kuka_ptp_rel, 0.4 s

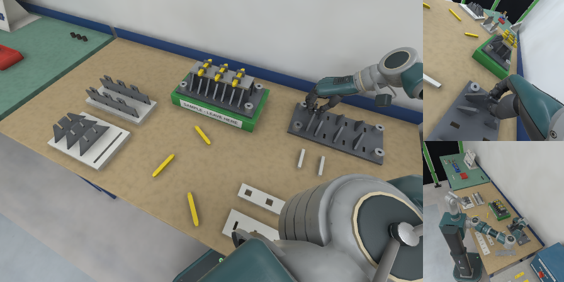R joints 100 120 -107 90 122 -63 -70, 277 -576 65, 6 2 -100, 87 48 7, 1, tips 15 38 124, 24 54 125, 7 54 126, -10 43 56, -22 42 51. Torso joints 682. Base. Head -35 56. Camera 108 -48 542, 46 -32 -83, -57 -82 0

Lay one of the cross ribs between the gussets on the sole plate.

PTP_REL {A1 0.38, A2 -0.12, A3 -1.70, A4 -0.36, A5 0.32, A6 1.05, A7 -1.01}
GRIP(0.0)
